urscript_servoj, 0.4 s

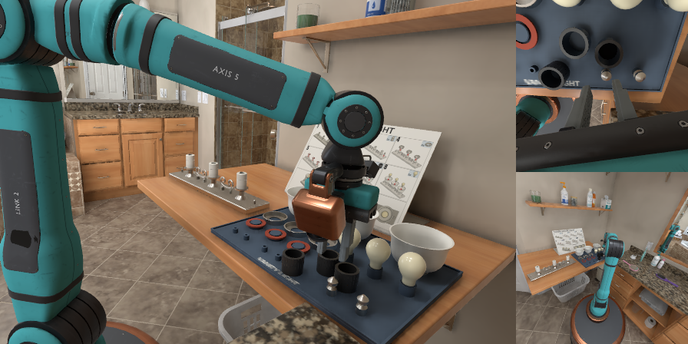R joints 22 -4 111 0 73 118, 562 -199 893, 0 1 -100, 64 -77 -1, 29. Base. Camera 299 -630 1156, 26 93 -26, 96 -26 5
servoj([0.3808, -0.0765, 1.9454, 0.0072, 1.2736, 2.0674])
rq_move(188)
set_base([0.000, 0.000, 0.0000])

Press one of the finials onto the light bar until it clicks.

servoj([0.4033, -0.0584, 1.9443, -0.0020, 1.2557, 2.0913])
set_base([0.000, 0.000, -0.0001])
